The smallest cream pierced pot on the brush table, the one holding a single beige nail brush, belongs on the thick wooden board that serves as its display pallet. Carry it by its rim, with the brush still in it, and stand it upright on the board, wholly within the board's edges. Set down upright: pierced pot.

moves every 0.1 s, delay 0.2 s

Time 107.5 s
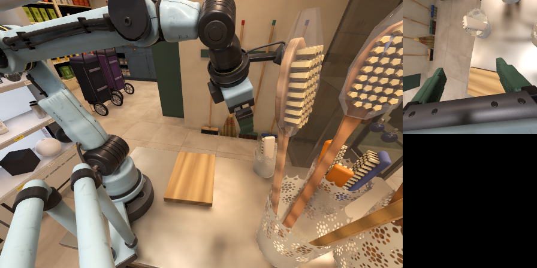C536 R525546335535584542518538409094

hold
R501501500498498498500
R502503501495495495497
R505506501490491491500
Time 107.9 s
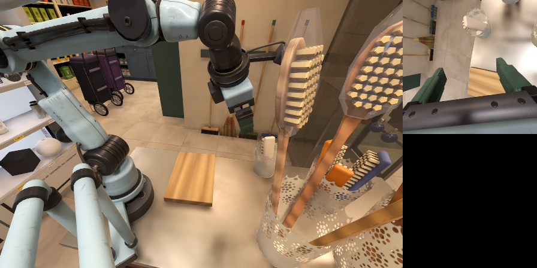C536 R525546335535584542518538409094

R507509502486487487492
R508511502482483485500
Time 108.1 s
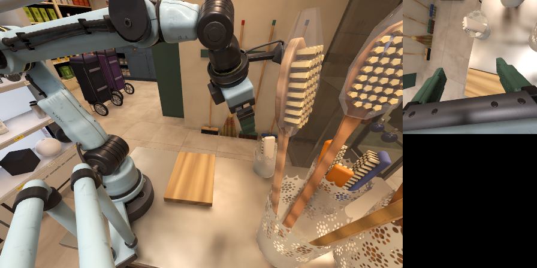C536 R526546335537584540523533409093

R509511503479481484492
R509511503478481485500
